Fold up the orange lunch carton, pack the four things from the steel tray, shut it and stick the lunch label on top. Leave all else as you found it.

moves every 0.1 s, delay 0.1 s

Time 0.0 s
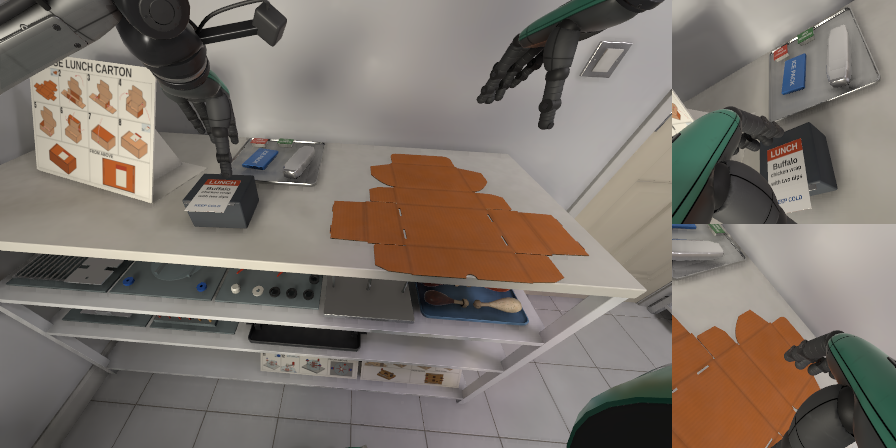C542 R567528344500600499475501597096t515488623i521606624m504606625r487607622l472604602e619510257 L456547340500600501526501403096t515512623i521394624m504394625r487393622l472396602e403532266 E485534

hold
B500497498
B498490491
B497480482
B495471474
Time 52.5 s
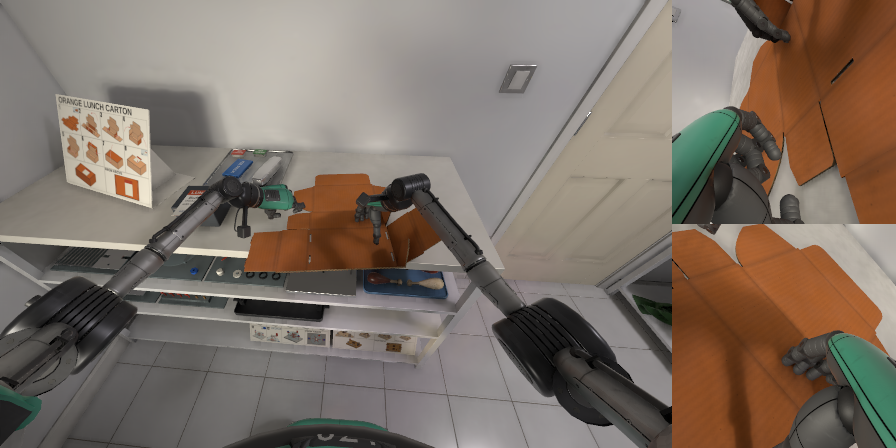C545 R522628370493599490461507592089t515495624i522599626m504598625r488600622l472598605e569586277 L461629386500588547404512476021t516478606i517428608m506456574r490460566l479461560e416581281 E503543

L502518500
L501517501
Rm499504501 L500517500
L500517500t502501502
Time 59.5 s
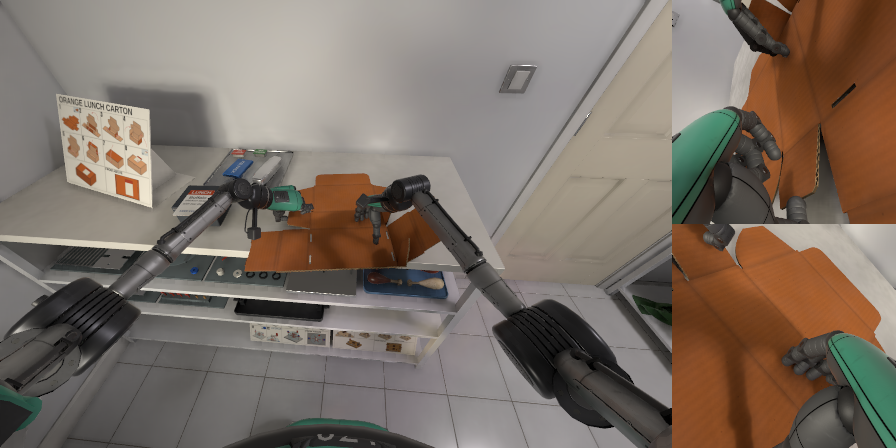C545 R522628371493599492461505592089t515495624i522599626m503599625r488600622l472598605e570587277 L468624385500588547404512476024t520481608i517428608m506456574r490460566l479461560e416581281 E503543

Rm501505501 L511490502t498494498
L506497501t498494498
L503501502t499494498
Lt499494499
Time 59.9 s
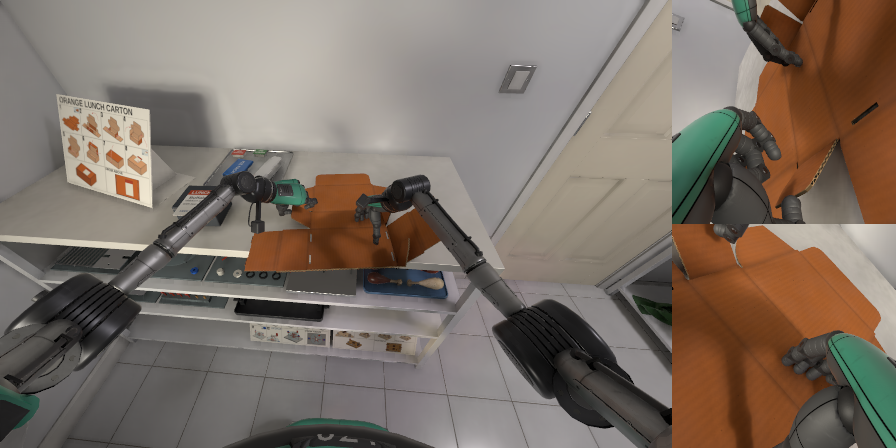C545 R522628371493599492461505592090t515495624i522599626m504599625r488600622l472598605e569587277 L470621385500588547404512476022t517479606i517428608m506456574r490460566l479461560e416580282 E503543

hold
hold
hold
L494503502500501498500
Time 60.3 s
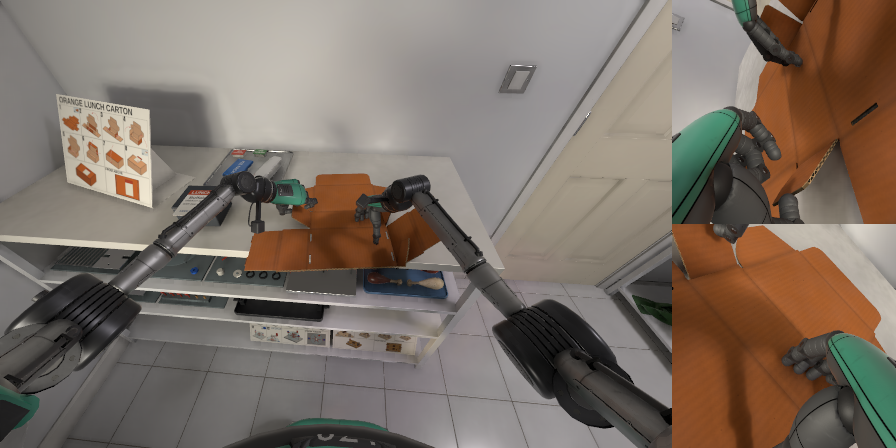C545 R522628371493599492461505592090t515495624i522599626m504599625r488600622l472598605e569587277 L470621385500588547404512476021t516478605i517428608m506456574r490460566l479461560e416580282 E503543

L486505501501502497500t501496501
L482511501501502496500
L483516501501502496500t500500501
L490520501501502496500t500503501
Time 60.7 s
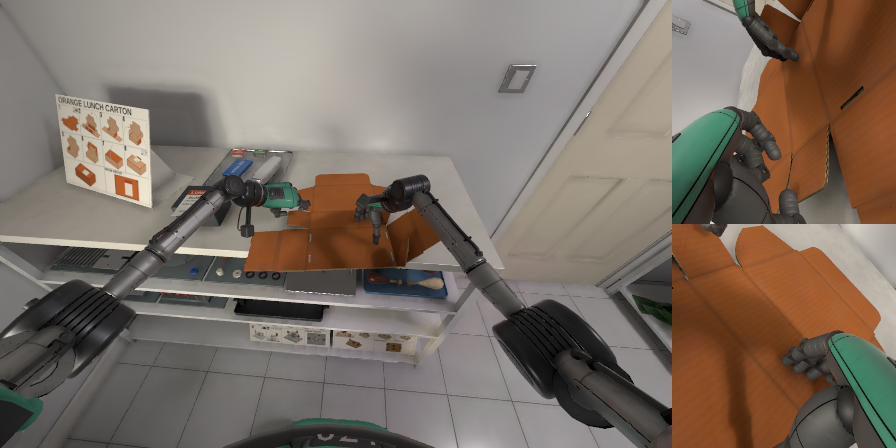C545 R522628371493599492461505592089t515495624i522599626m504599625r488600622l472598605e569587277 L464625385506587548404518479017t517474606i517428608m506456574r490460566l479461560e414582280 E503543

Rm499505500 L498520501501502496500t500504500
L508513502
L515504502
L515494502500499502500
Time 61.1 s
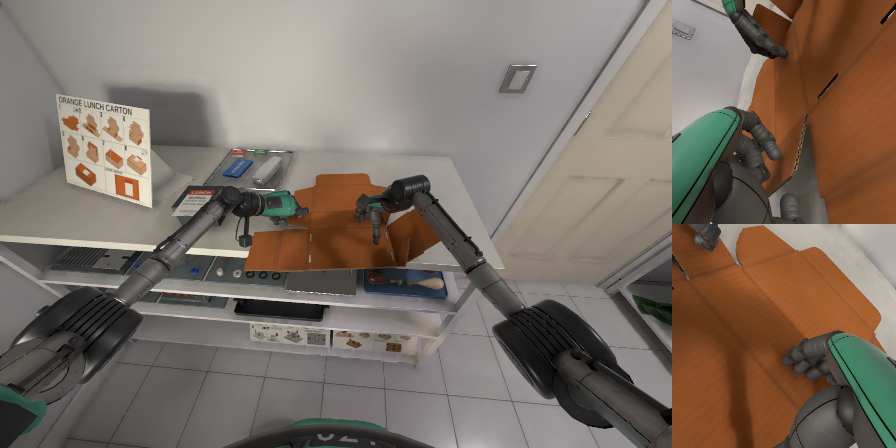C545 R522628371493599492461505592090t515495624i522599626m504599625r488600622l472598605e569587277 L466630385510587549404521481021t517478606i517428608m506456574r490460566l479461560e418584279 E503543

L512486502499498503500
R501509499 L512482502498498504500
Rm500504501 L514482502498498504500
L518484503499498504500
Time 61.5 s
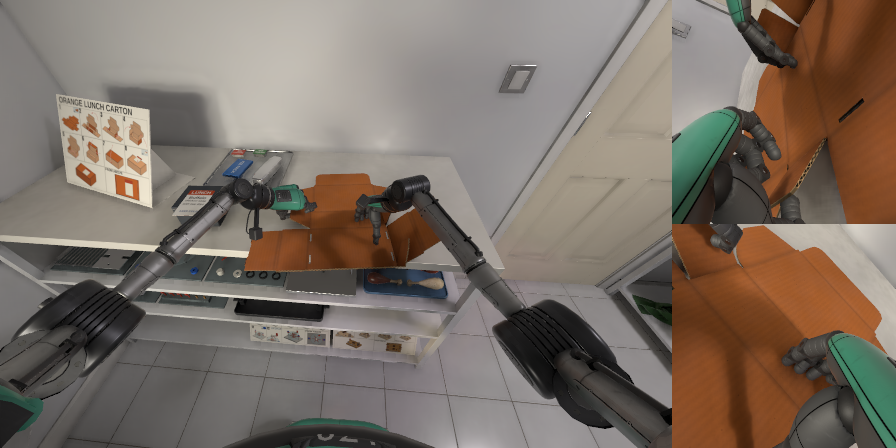C545 R522628371493599492461505592090t515495624i522599626m504599625r488600622l472598605e569587277 L471624385504588548404517479021t517478606i517428608m506456574r490460566l479461560e417582281 E503543

Rm500504502 L522487503499498504500
L526492502t499500500
Rm500505502 L528497502
L527504503
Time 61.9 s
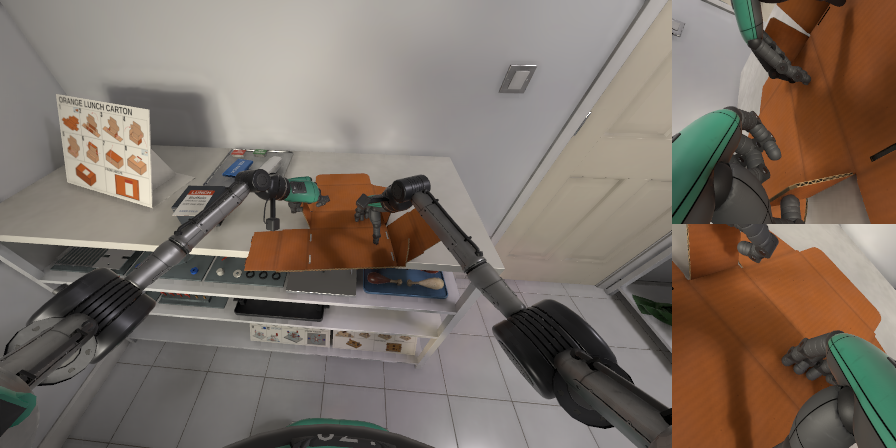C545 R522628371493599492461505592089t515495624i522599626m504599625r488600622l472598605e569587277 L482619385500588547404513476021t516478606i517428608m506456574r490460566l479461560e422580285 E503543

L525510503
L522514502
L519516502
L515519502t501500500
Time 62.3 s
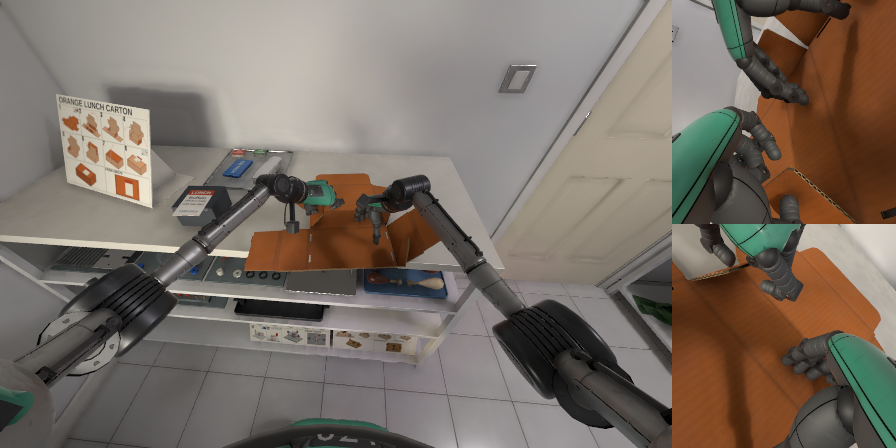C545 R522628371493599492461505592089t515495624i522599626m504599626r488600622l472598605e569587277 L491624386500588547404512476021t516478606i517428608m506456574r490460566l479461560e429581287 E503543

Rm500505500 L511520502
L506514502
R500507498 L501504502t501500500
R498492494496501499500 L493491501
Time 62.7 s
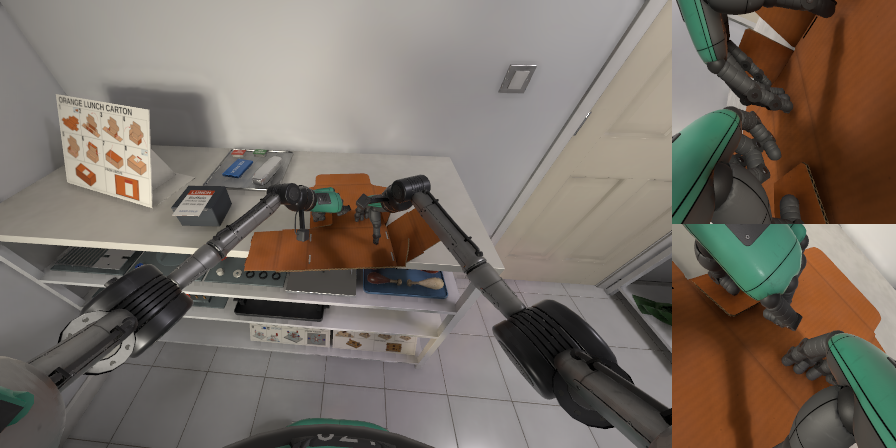C545 R522628371493599492461505592090t515495624i522599626m504600625r488600622l472598605e569587277 L494629386500588547404513476021t516478606i517428608m506456574r490460566l479461560e432582287 E503543

R493479488498502498500 L484481501t501497500i500503500
R482481477503503497500m500499500 L471481502t500498500i500502499
R474496466505505496500m500496500 L464487502t500493498i501507497m500500498r500499498l500499498
R473509464506505496500 L472493501498503502500t501488496i502511495m500500497r500500497l501500497
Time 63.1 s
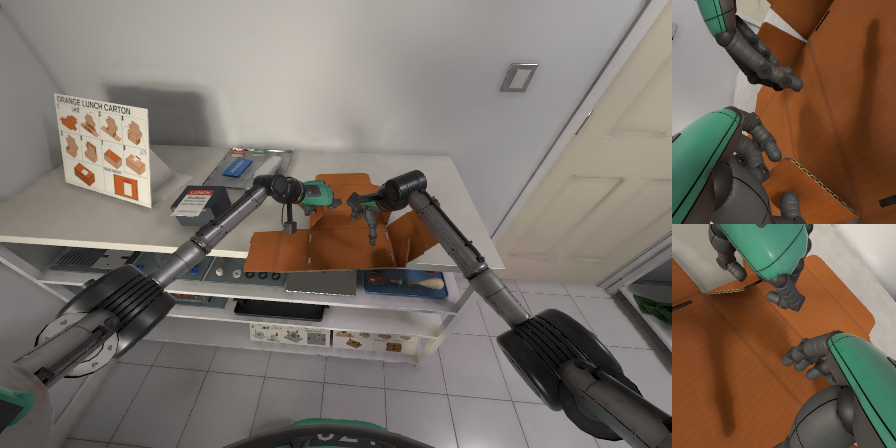C545 R517622362496600494465504593091t515495624i522599626m504603626r488600622l472598605e571589273 L485623386500588547404512476018t517476606i517430607m506456574r490460566l479461560e426581285 E503543

R477514471505504496500 L486497502496506504500t502483494i503516493m500500497r500500497l501500497
R488519484503503498500 L494499503495508505500t501486495m500500497r500500497l501499497
R496520496 L495501503494508505500t501490497i502510497m500500497r500500497l501499497
R500513500 L494501503495507505500t501493499i501508499m500500497r500500497
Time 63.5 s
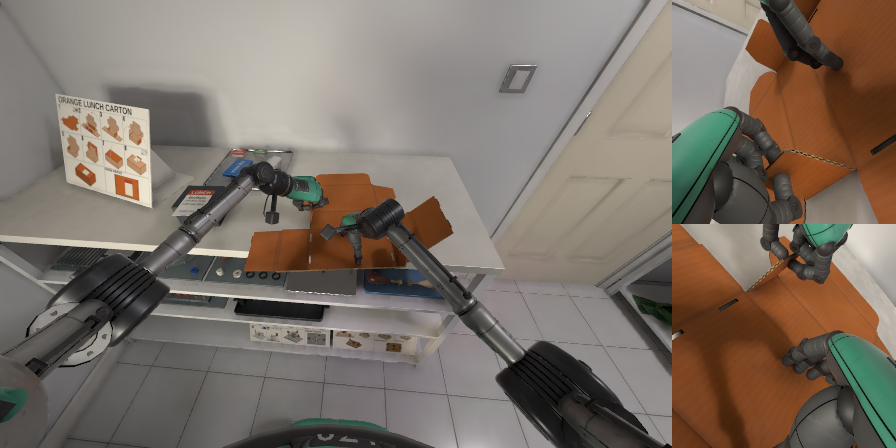C545 R509629353499600501470499595089t515495624i522599626m504599625r488600622l472598605e569596265 L479621387499591541401505486000t518460601i519443602m506457568r490460562l479460555e425576289 E503543

R500508499 L494501504495507505500t501492498i501509498m500500497r500500497l500500498
Rm500501500 Lt501490496i501510496m500500497l500500498
Rt501499500 L498503504t501489495i502512495m500500497r500499497l500500498
L499503503500500501500t501488493i502513494m500499498l500499498
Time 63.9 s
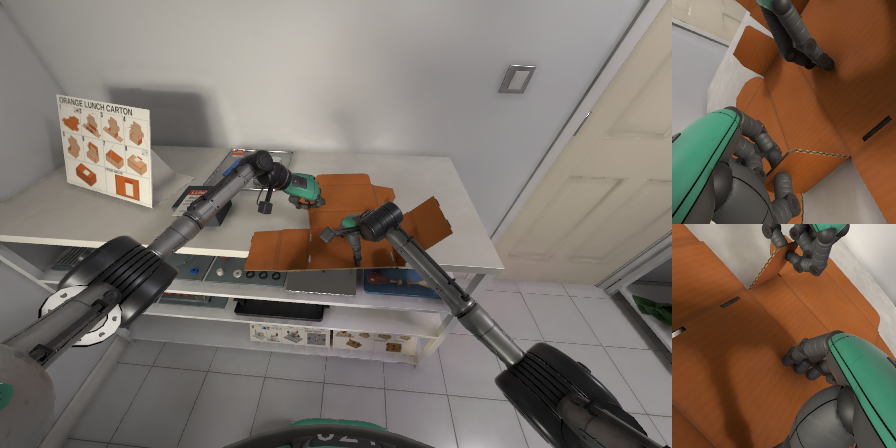C545 R509629354499600501470499596089t514495624i522599626m503600625r488600622l472598605e569596265 L478620387498593537400501492000t519459603i519444604m506457565r490460558l479460553e428573293 E503543

Lt501487493
Rt501498500 Lt501486492i502514493m500499499r499499499
Rm501500500 L500504504500501500500
R500508499499503499500 L503504506500504500500r499499499l500499499
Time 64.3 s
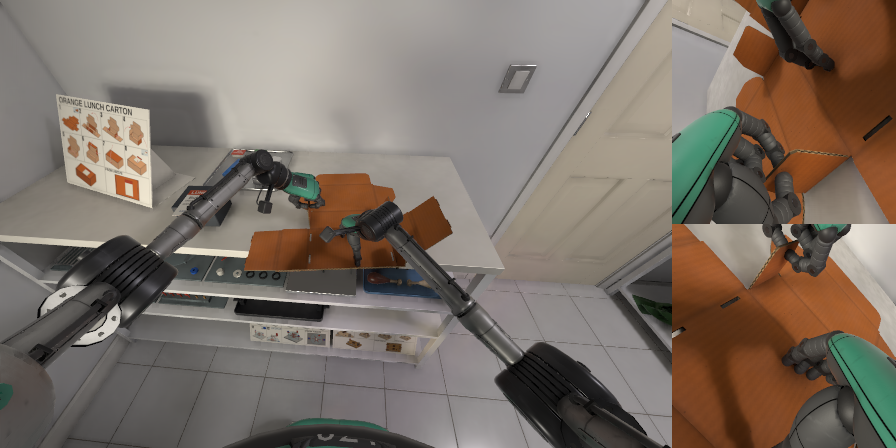C545 R509629354499600501470499595089t514495624i522599626m503600625r488600622l472598605e569596265 L478620387497593538400500493000t519460604i520445605m506455563r490459557l479459552e428573293 E503543

R500508498499507500500t501498500m501499501 L506504509500506500500
R500508496499508500500t502497500m501498501 L508504510499507501500
R500507496499507500500 L507504508500507501500
Rt503497499i499499500m500498500 L504504505
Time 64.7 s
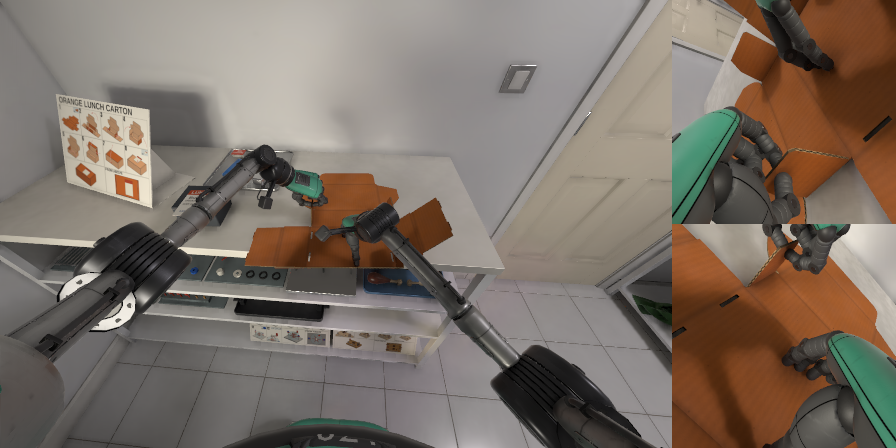C545 R509629353500600501479499598087t512499626i522599626m505603625r488600622l472598605e568597265 L481620389501593537400500502000t519460604i519445606m506455563r490458556l478458551e433570295 E503543

R500508498499502500500t503503501i499496501m499496501
R500508498t503510501i499492501m499494501
Rt504513501i500492501
Rt504513501i500494501m500493501
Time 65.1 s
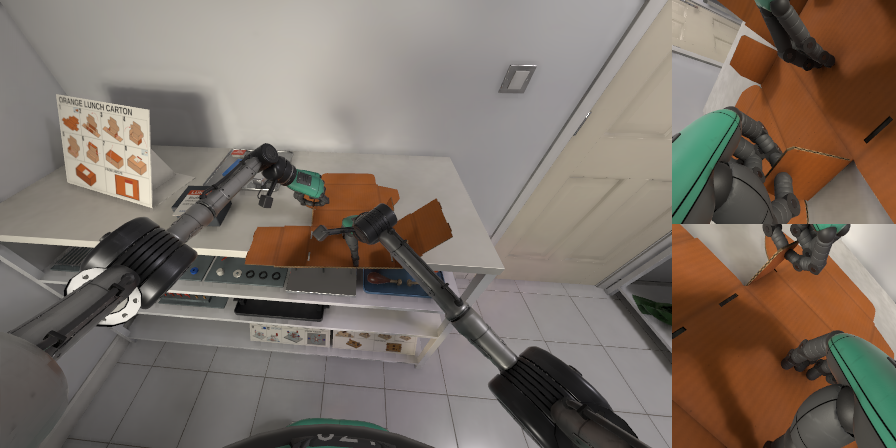C545 R509629353500600501482499598082t511501626i520594626m504602625r488600622l472598605e567597264 L481620390501593538400500504000t519460604i519445606m506455563r490458556l478458551e436568297 E503543

R500509500t504510501i500497501 L500502502
R500511501499500500500t504506501i500501500m500497500 L499498496503497501500
Rt504502500i500502499 L499494489505496502500e469515485
R500512500t504500500i500505499m499500500 L499492485506496502500t502484490i504516489r500499500
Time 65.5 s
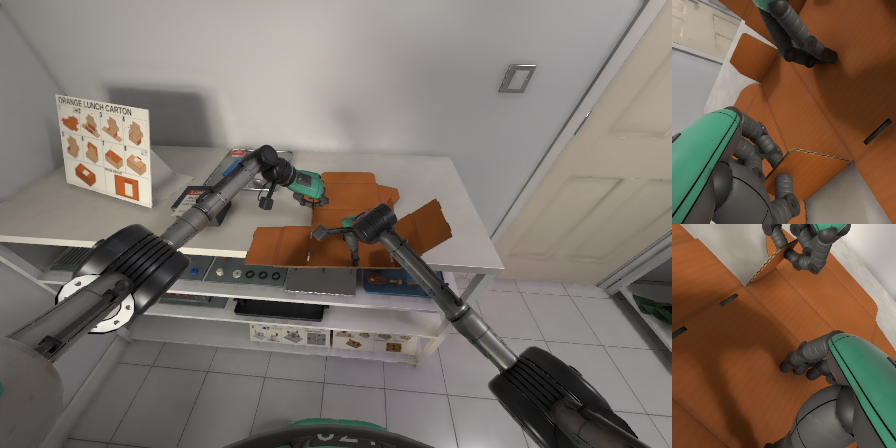C545 R509629352499600501481499598079t511500625i520591627m504597625r488600622l472598605e567597264 L481619387498591542400498501000t518460605i519445607m506455563r490458556l478458551e429572293 E503543

Rt504499500 L500495484506496502500
Rt504499500i501507499m500501500 L501497484505496502500
Rt505499500m500502500 L501498483505496501500t502483489i504516488
R502511499 L501499483506496501500
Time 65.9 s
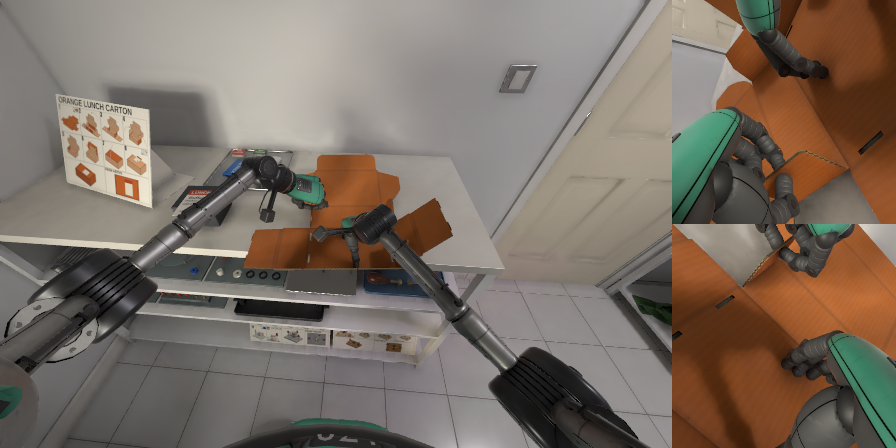C545 R508629352500600501481499598085t510495624i521597626m505594624r488600622l472598605e567597264 L480617381493587549400495494000t518460606i519446607m506455563r490457556l478458551e419576287 E503543

Rt505501501i500502500m499505501 L501501482506497501500
Rt505501501 L501504482505497501500
L501505485504497501500
L501505491
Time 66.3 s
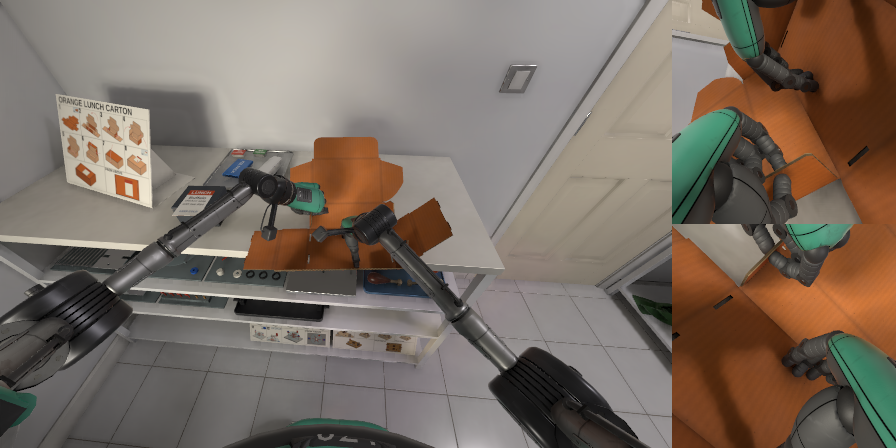C545 R509629353500600501481499598086t510496624i521599626m505594624r488600622l472598605e567597264 L480616375489582557401494489000t516459606i519445608m506455563r490457556l478458551e413579281 E503543

hold
Rt505499500
hold
L500504498500500500500
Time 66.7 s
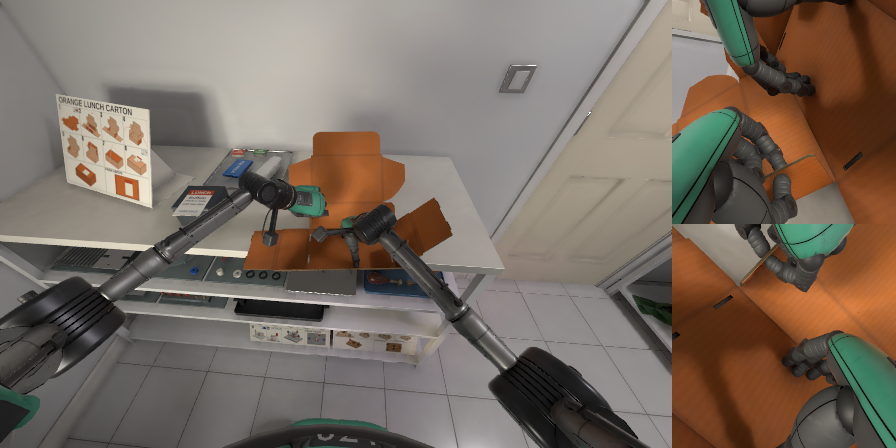C545 R508629353500600501481499598086t510496624i521599626m505594624r488600622l472598605e567597264 L480616374489581557401494489000t516459605i519445608m506455563r490457556l478458551e412580280 E503543

L499504494501498500500
L499505489502497500500
L500507487502497500500
L500509487502497500500
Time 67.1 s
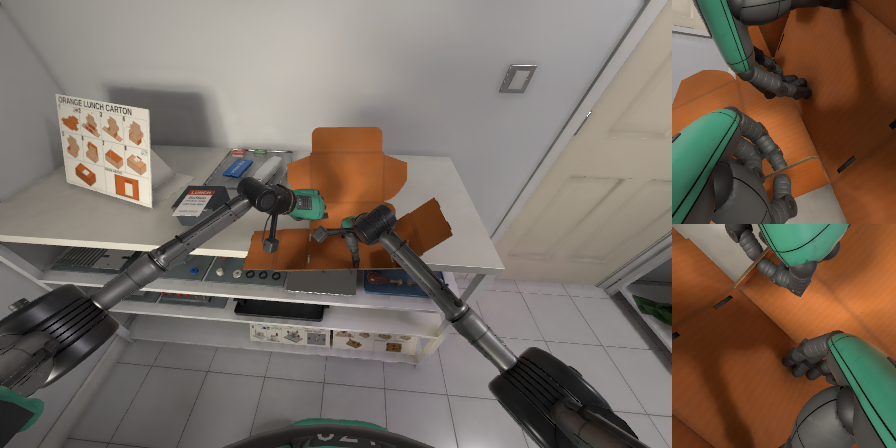C545 R508629353500600502481498598086t510495624i521599626m505594624r488600622l472598605e567597264 L480617371487580559401495486000t516459606i519445608m506455563r490457556l478458551e410581278 E503543

L500511487502496500500
L500511490502497500500
L500508495
hold
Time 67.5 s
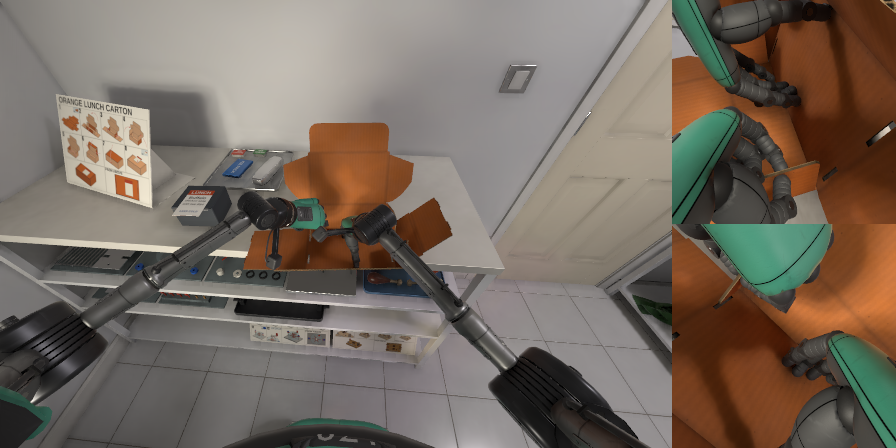C545 R509629353500600501481499598086t510496624i521599626m505595624r488600622l472598605e567597264 L480619367485577562402496481000t516460606i519445608m506455562r490457556l478458551e408583273 E503543

L500505500
hold
L501505500499498500500
L503505499500494501500
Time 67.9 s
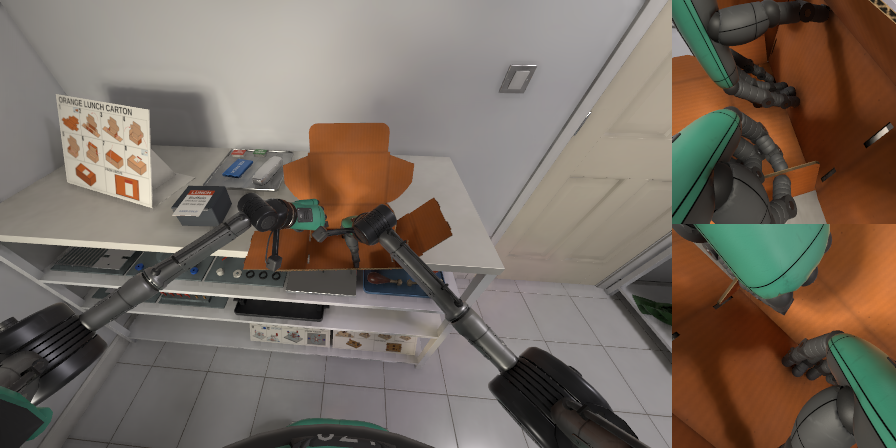C545 R509629353500600501481499598086t510496624i521599626m505595624r488600622l472598605e567597264 L480620366485577562402496481000t516460606i519446608m506455562r490457556l478458551e408584273 E503543

L504506497501490501500
L505507497501489500500
L506509496502489499500t506483488m500500501
L506510496502489499500
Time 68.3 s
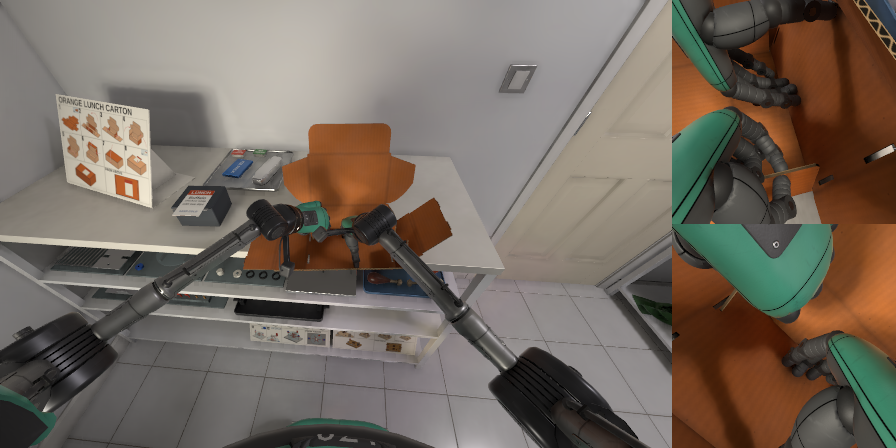C545 R509629353500600501481498598086t510495624i521599626m505595625r488600622l472598605e567597264 L482621365476575562406497466000t515460606i519446608m506455561r490457556l478458551e412588270 E503543

L505510497501490499500
L503507499500494499500
hold
hold
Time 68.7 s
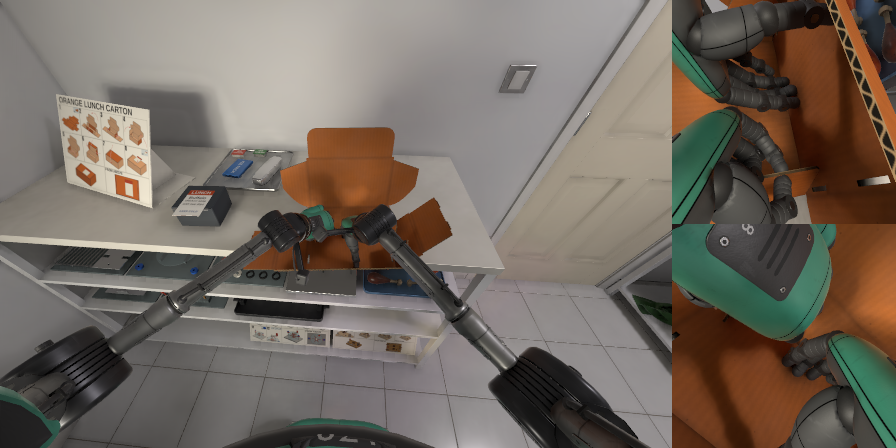C545 R508629353500600501481499598086t510496624i521599626m505595625r488600622l472598605e567597264 L483622364471574561409499458000t516460606i519446607m506454561r490457556l478458551e415592268 E503543

L501505500499501500500
L503506500500503499500
L503506500500504499500
L503506500500503499500
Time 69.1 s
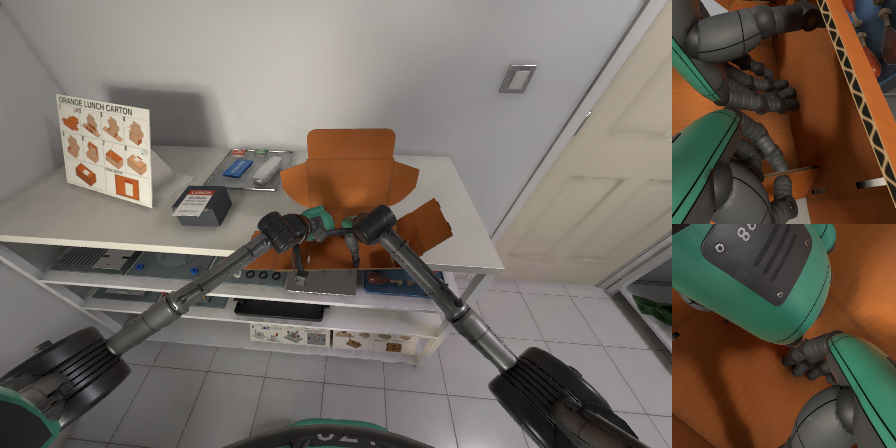C545 R509629353500600501481498598086t510496624i521599626m505595625r488600622l472598605e567597264 L484623364473574562408500461000t516460606i519446608m506454561r490457556l478458551e415592268 E503543

L503505501
hold
L501504501499501500500
hold
